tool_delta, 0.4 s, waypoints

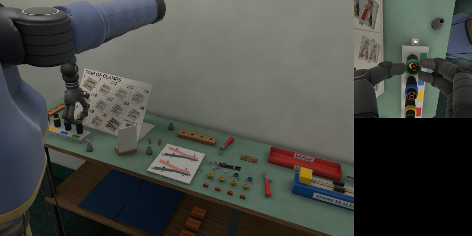R -442 767 1269, 8 99 -7, -38 -4 -92, 24, tips 0 -26 159, 15 21 160, -15 21 160. Base. Camera 863, 3 49 87, 100 -6 0

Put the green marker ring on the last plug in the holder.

R499500507494499499485t500503499i500498499m500496498 B500500500
